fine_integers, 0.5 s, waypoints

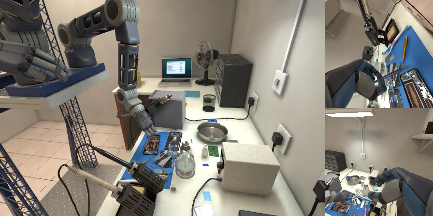R 522 -359 444, 13 71 -69, 99 -9 9, 24, tips 13 21 105, 20 58 105, 5 58 105, -9 34 55. L 626 -94 94, 36 14 -92, -55 83 -9, 0, tips 15 -31 91, 16 -44 92, 6 -37 59, -9 -34 52. Camera 813 -630 516, -21 87 -45, 98 20 -6
52215,-35891,44427,-18371,-17359,-8709,2402,1302,2131,10461,2002,5802,10506,509,5785,10515,-853,3364,5534,62630,-9386,9408,-8098,26205,325,0,1462,-3100,9070,1576,-4415,9189,568,-3691,5863,-856,-3431,5221

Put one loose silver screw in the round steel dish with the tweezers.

52204,-35911,44425,-18376,-17363,-8706,2388,1296,2138,10461,2012,5820,10510,512,5779,10518,-852,3353,5491,63469,-8265,8172,-8096,26206,325,0,1483,-3226,9037,1583,-4260,9084,483,-3692,5944,-854,-3431,5232
